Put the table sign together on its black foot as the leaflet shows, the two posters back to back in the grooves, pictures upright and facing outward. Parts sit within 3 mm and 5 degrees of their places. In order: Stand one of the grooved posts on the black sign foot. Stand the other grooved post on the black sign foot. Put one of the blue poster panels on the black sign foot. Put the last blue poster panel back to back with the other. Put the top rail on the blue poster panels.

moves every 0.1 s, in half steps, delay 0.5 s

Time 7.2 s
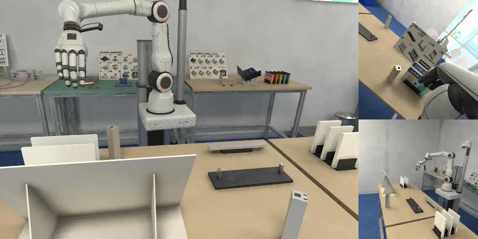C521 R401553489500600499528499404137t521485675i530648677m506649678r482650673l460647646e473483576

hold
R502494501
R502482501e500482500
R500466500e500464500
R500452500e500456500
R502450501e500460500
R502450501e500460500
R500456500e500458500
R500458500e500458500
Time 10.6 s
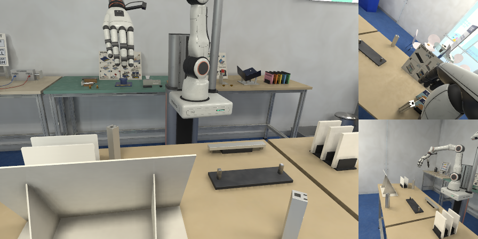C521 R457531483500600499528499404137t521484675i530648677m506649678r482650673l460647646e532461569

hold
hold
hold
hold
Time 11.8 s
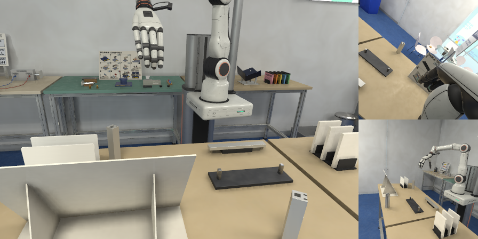C521 R477531480500600499528499404137t521484675i530648677m506649678r482650673l460647646e549461567

Ri501500500r501499487l500500473
Rr500500497l501500496
R496506495500504500500t500505501i500492501m500495500r500500498l501500497
R483518485500512500500t500510501i500487501m500489500
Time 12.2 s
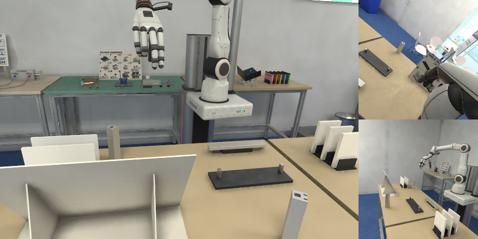C521 R477531480500600499528499404137t521484675i533648677m509649678r485557609l470554614e549461567

R469532474500520500500t500511501i500486500m500488500
R456546464500530500500t500513500i500489500m500488500
R447556457499536502500t500512500i500488500m500488500
R443562452499540502500t500512500i500487500m500488500
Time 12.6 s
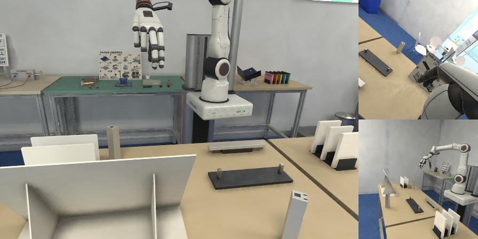C521 R477531480500600499527499404137t521485676i534646678m509648678r486557595l470554588e549461567

R439564450498542503500t500513500i500488500m500488500
R437564449497542505500t500512500i500495500m500488500
R437564449497542505500t500504500i500496500m500495500
R439566450497542505500t500503500m500495500
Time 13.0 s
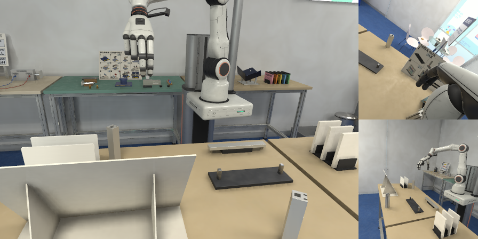C521 R469539474501600500509500400111t522500677i533630678m509634678r486557594l470555585e545461565

R444564453497538505500t500502500m500499500r500501499l500500499
R452560460497534505500t500513499i500494500m500493499r500501497l500501497
R463552469497526505500t500502500i500499500m500499500r500501500l501500500
R477540479499516506500r500500501
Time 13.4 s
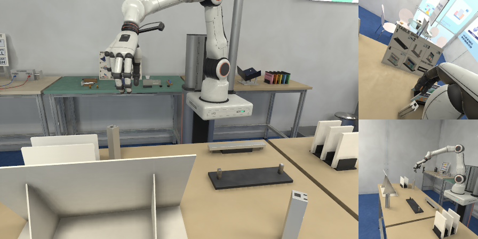C521 R455553463502600501478501402082t522515677i533618678m509618678r486557594l470555585e537463558

R490526489500508504500
R499512497
hold
hold
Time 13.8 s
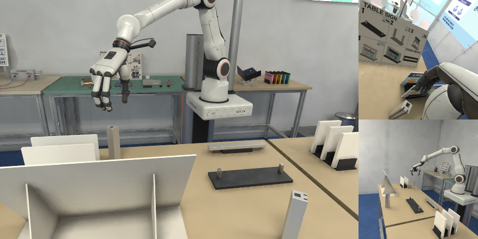C521 R443567453502600501453501412071t522522676i533613678m508614677r486557592l469556583e528467549

hold
hold
hold
R502496501
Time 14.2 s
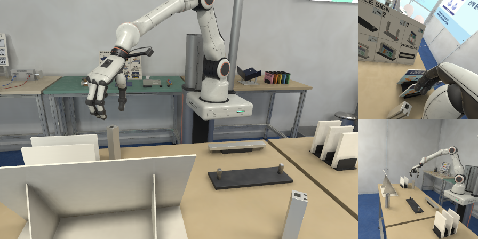C521 R441573451501600501448501415076t522518677i533615678m509615678r486557594l470555585e525469545

hold
R502496501
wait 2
R503520499t500502500i500498500m500498500
R502544497498502499500t500505500i500495500m500495500
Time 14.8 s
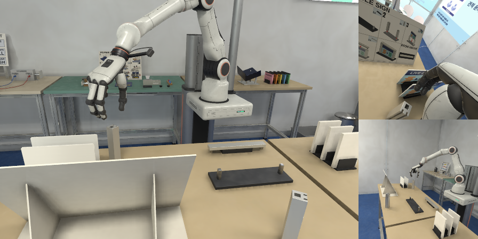C521 R441573451500600500448500415076t522518677i533615678m509615678r486557594l470555585e525469545

R502566497
R501572498t500505500i500495500m500495500
R503562499t500504500i500495500m500495500
R502544501t500504500i500495500m500495500
R503522502t500504500i500495500m500495500
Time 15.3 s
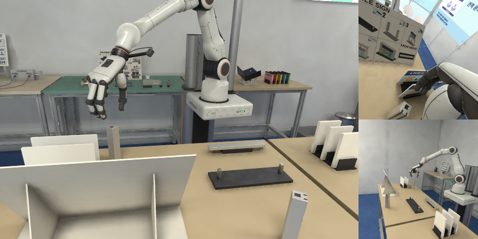C521 R441574451500600500448500415075t521518677i533614678m509615678r486557594l470555585e525469545

Rt500504500i500495500m501495500
Rt500504500i500495500m501495500
Rt499504500i500495500m500495500
Rt499504500i500495500m500495500
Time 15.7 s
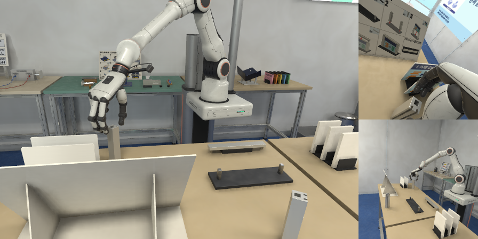C521 R441590450501600500447500415061t522525677i533607678m508608678r486557594l470555585e519473540

Rt500504500i500495500m500495500
Rt500504500i500495500m500495500
Rt500505500i500495500m500495500
Rt500505500i500495500m500495500
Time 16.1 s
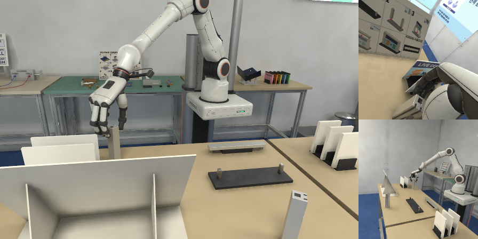C521 R441591450500600500447500415052t522529677i533601678m509602678r486557594l470555585e519473540

Rt500505500i500495500m500495500
Rt500505500i500495500m500495500
Rt500505500i500495500m500495500
Rt500507499i500497499m500497499l500500499
